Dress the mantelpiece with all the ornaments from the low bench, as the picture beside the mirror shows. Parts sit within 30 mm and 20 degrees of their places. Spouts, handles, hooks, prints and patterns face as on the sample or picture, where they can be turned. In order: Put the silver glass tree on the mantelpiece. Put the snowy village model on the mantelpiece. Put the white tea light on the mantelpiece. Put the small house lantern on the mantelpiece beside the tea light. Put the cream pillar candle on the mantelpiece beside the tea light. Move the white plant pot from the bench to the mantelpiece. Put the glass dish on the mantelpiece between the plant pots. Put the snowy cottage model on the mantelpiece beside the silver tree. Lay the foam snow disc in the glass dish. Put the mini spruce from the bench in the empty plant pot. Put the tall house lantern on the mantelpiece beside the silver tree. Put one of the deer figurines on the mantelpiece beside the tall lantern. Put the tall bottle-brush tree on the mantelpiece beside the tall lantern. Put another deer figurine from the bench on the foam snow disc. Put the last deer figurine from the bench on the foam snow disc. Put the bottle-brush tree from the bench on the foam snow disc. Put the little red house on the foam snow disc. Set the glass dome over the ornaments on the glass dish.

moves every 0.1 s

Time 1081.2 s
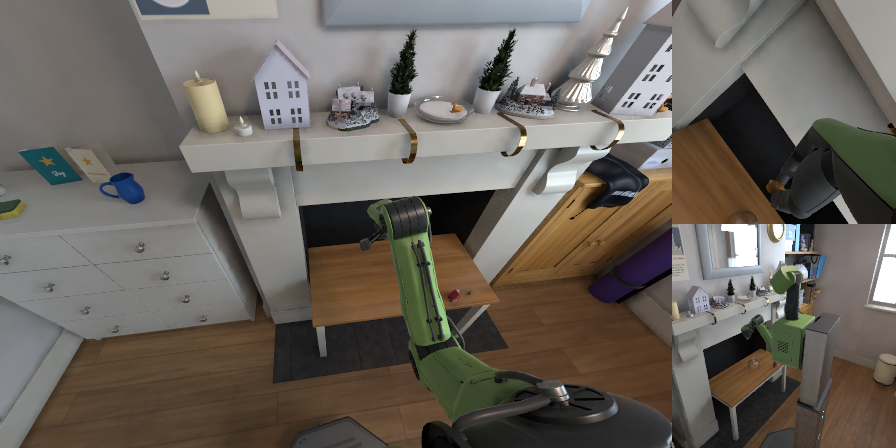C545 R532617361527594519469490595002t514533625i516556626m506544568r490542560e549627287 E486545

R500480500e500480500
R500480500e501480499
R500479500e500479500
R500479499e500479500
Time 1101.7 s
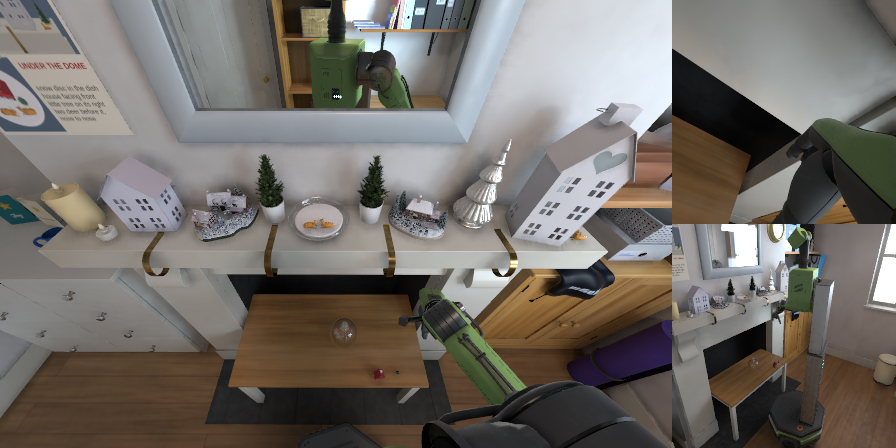C545 R565671329513599498522499598070t515487623i515601625m507544574r490540566e589623240 E486545

hold
hold
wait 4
R500503500
R500507500e500507500
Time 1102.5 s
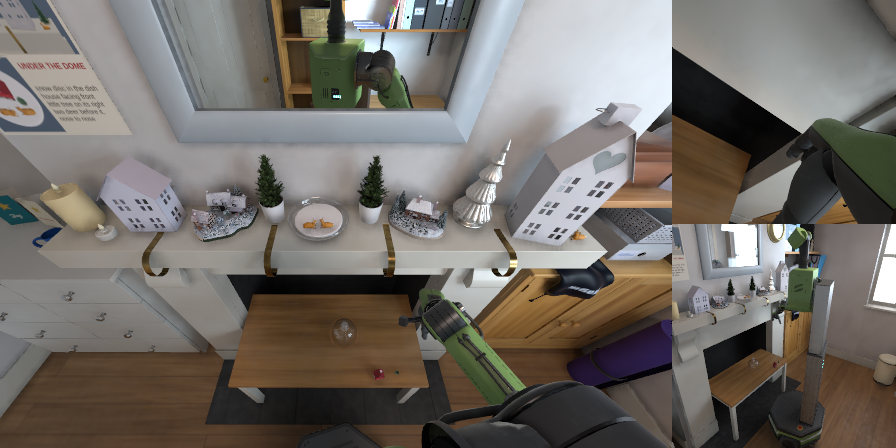C545 R565671329513599498522500598070t515487623i515601625m507544574r490540566e589622240 E486545

R500512500e500514500
R499516500e500518500
R499520500e499520500
R499524500e499521499
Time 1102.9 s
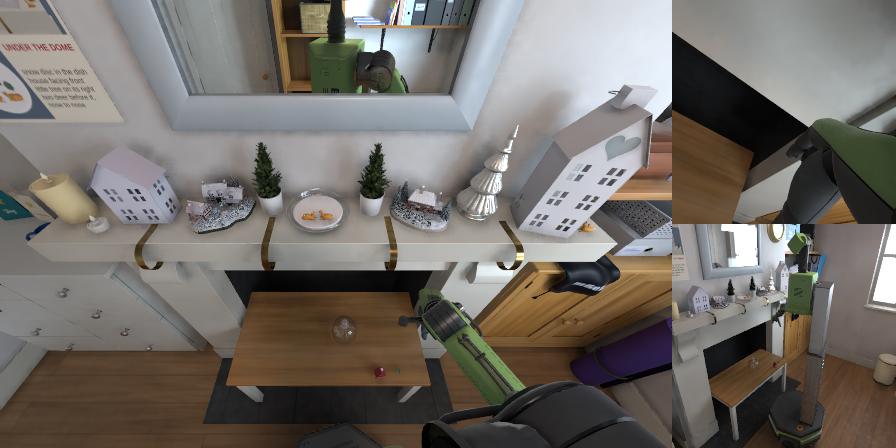C545 R565672329513599498522500598070t515487623i515601625m507544574r490540566e589622240 E486545

R500525500e499522499
R500523500e500522500
R500522500e500522500
R499521500e500522500
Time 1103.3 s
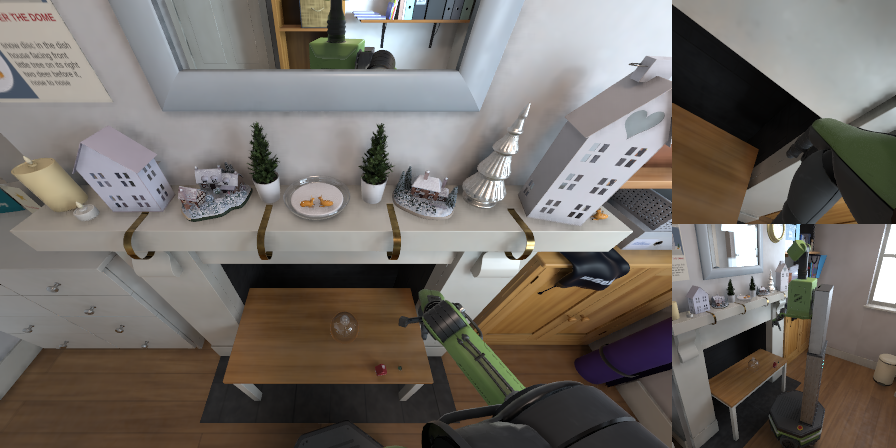C545 R565672329513599497521500598070t515487623i515601625m507544574r490540566e588622240 E486545

R499521500e500521500
R499521500e500521500
R500522499e500521500
R500522499e500521500
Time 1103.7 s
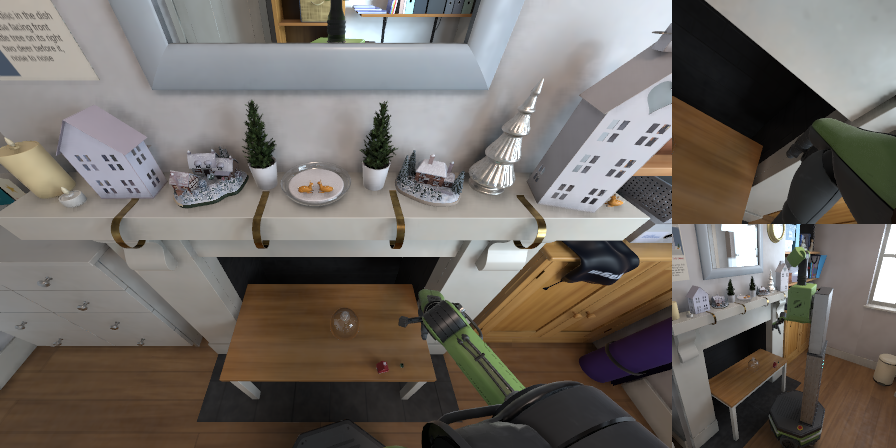C545 R565672329513599497521500598070t515487623i515601625m507544574r490540566e588622240 E486545

R500522500e500521500
R499522500e499521500
R499522500e499521500
R500521500e500521500
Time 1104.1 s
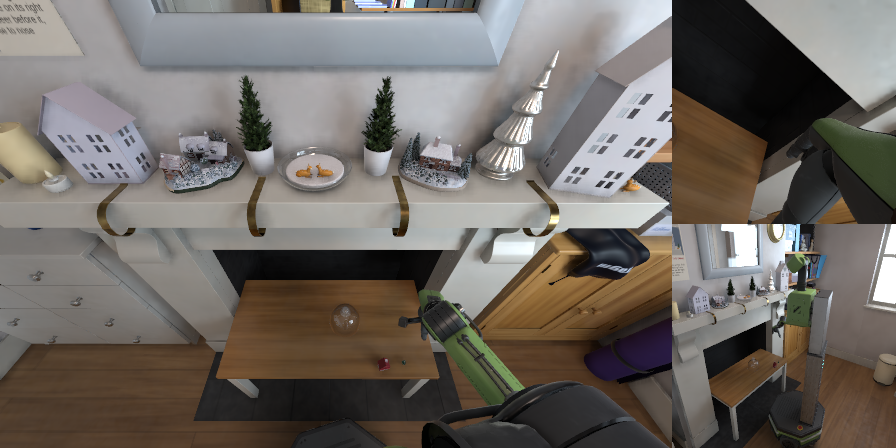C545 R565673329513599497521500598070t515487623i515601625m507544574r490540566e588622240 E486545

R500521500e500521500
R500520500e500521500
R499521500e500521500
R499521500e500522500
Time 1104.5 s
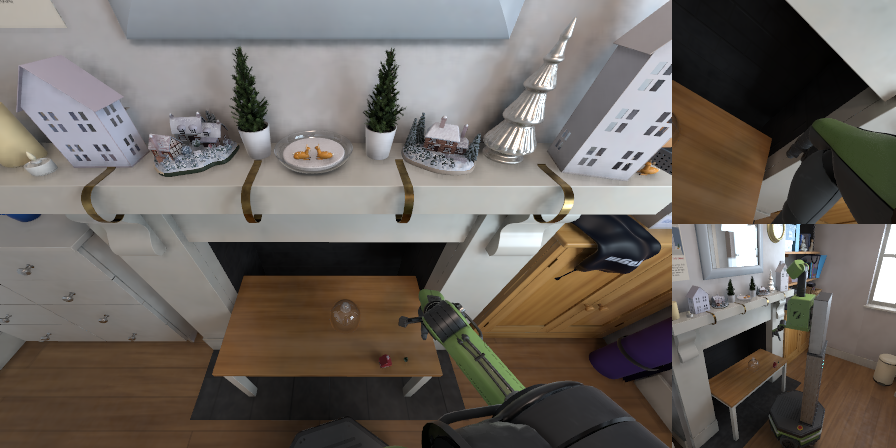C545 R565672329513599497521500598070t515487623i515601625m507544574r490540566e588622240 E486545

R500522500e500522500
R500522500e500521500
R500522500e500521500
R499519500e500521500
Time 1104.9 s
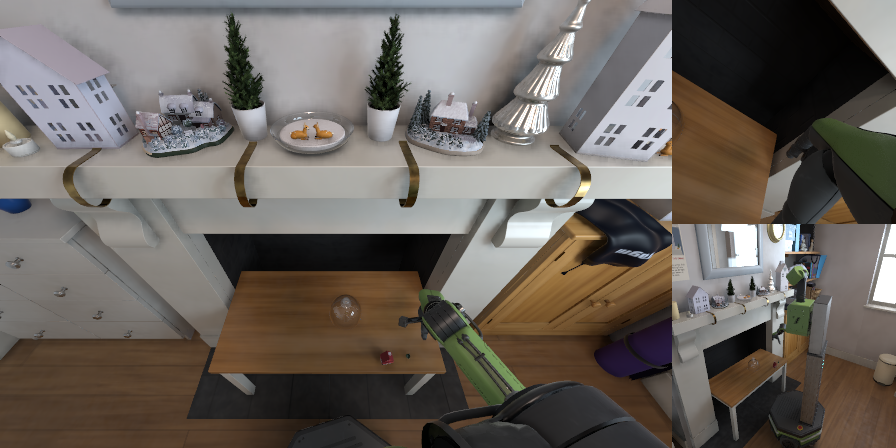C545 R565672329513599497521500598070t515487623i515601625m507544574r490540566e588622240 E486545

R499515500e502520501
R500511500e502514501
R500506500e502508500
hold
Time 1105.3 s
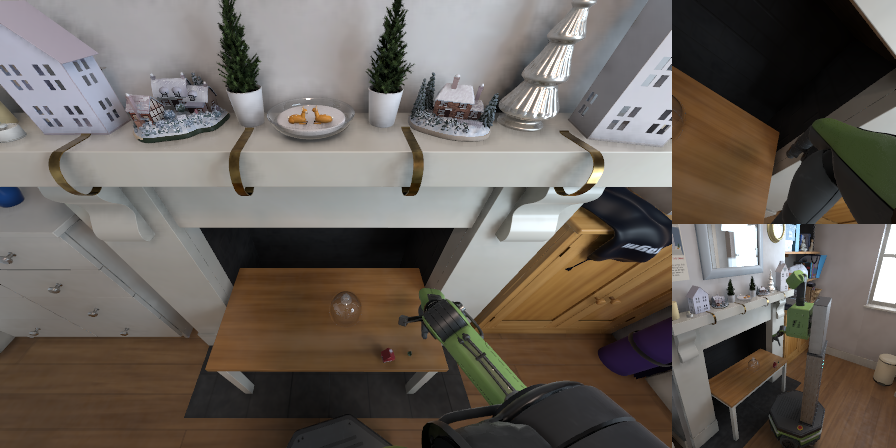C545 R565671329513599498522499598070t515487623i515601625m507544574r490540566e589622240 E486545

hold
hold
hold
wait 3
R501510498499501501500t500507501i500499500
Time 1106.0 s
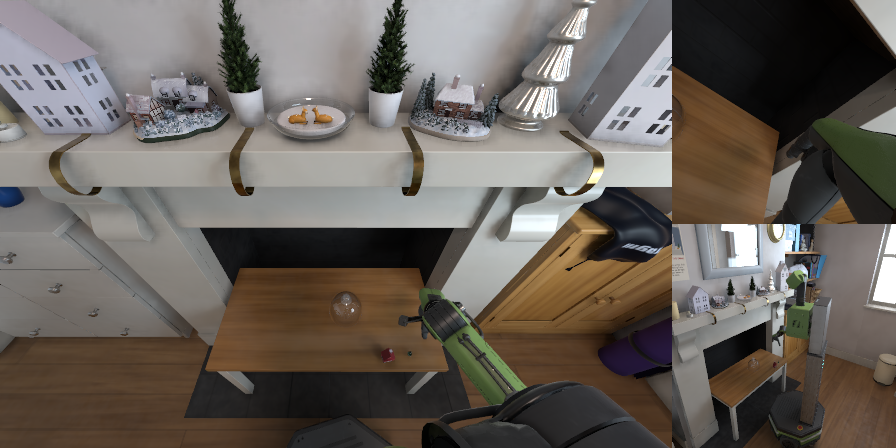C545 R565671329513599498522499598070t515488623i515601625m507544574r490540566e589623240 E486545

R502522496499501502500t500515501i500490500
R502533495498501504500t500515499i500490500
R502540493498501504500t500512494i500493498
R502543492498502504500t500512488i499491488
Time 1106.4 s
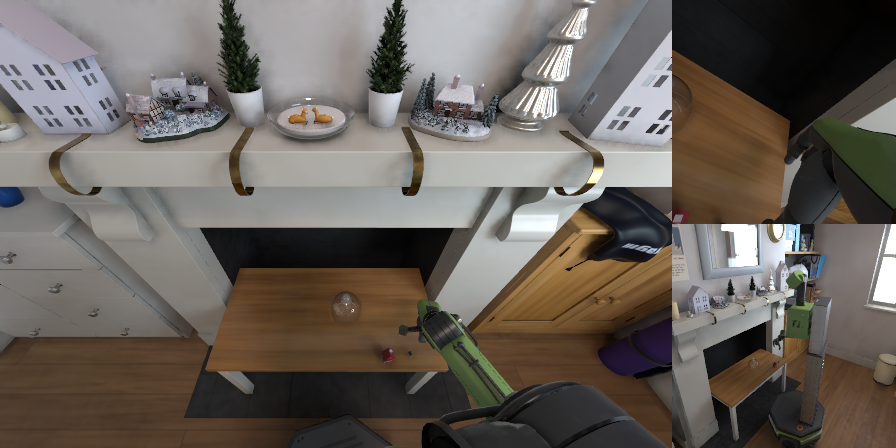C545 R566686326508600494523504597045t515506620i515589625m507544574r490540566e585625237 E486545

R502545492498502505500t501511485i501488482
R502546493498502504500t501512488i501490485
R502545492498502504500t501512494i501491493
R502544492499502504500t501509498i501491499
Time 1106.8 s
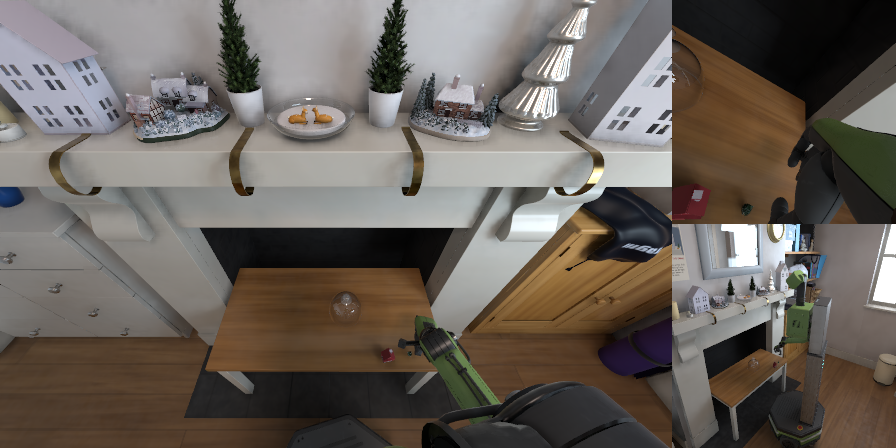C545 R566707322501600491526509596022t516522607i516574608m507544574r490540566e578629236 E486545

R502542493499501503500t501504499i501495499
R501534495499501502500t500500499i500496500
R501524496500501502500t500499500i500498500
R501513498t500501500
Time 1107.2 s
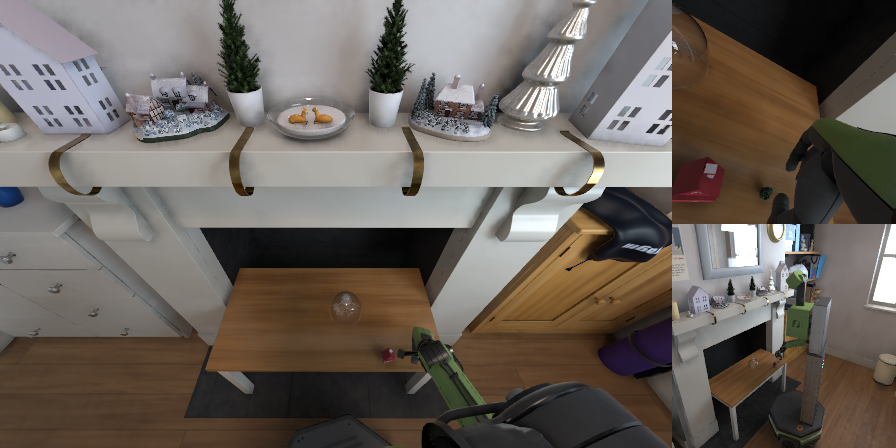C545 R567720320497599490527510596017t517524606i517568608m507544574r490540566e573632238 E486545

Rt500500499i500498499
R500500500t500503499i501496499m500500497r500500497
Rt500501500i500499500m499500500r500500499
R500501500t500503500i500498499m500500499r500500499
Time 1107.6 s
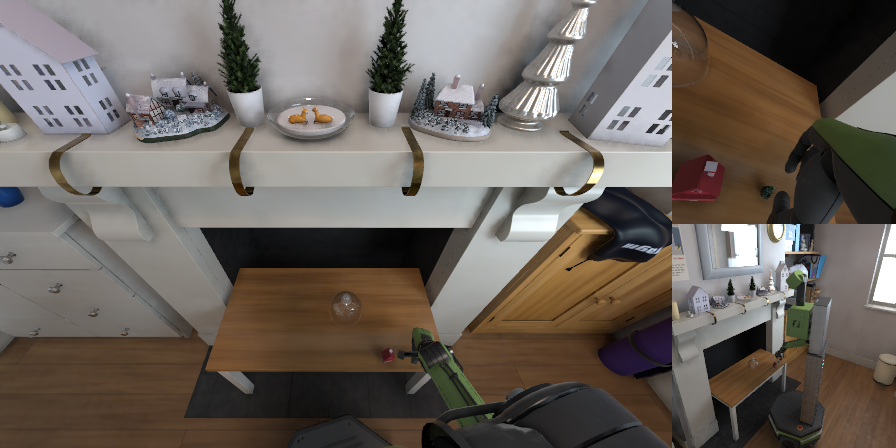C545 R567721320497599490527510596014t517526606i517566607m506544573r490540565e572632239 E486545

R500508500500499500500t500500501i499502501m500500502r500500502
R499516499499498500500
R499519499499498500500
R499519500i500501500
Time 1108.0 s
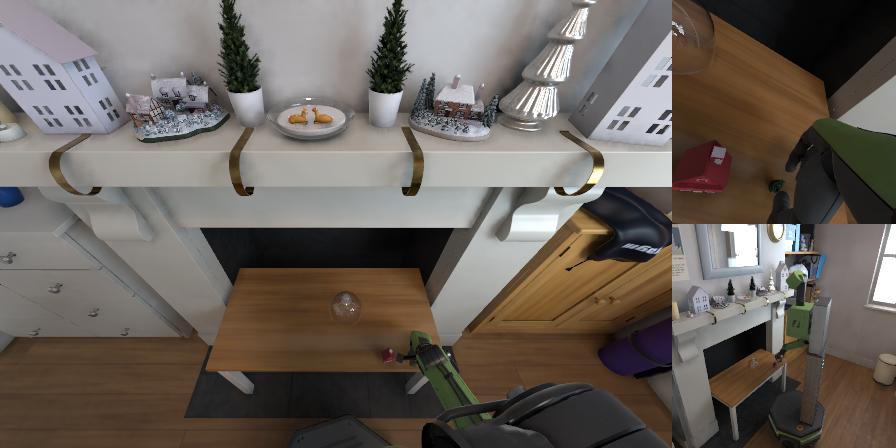C545 R566727319498599489525511596015t517526607i517568608m506544574r490540566e569633241 E486545

R500515500500499500500
R500510499
R500508499500499500500
R500507500
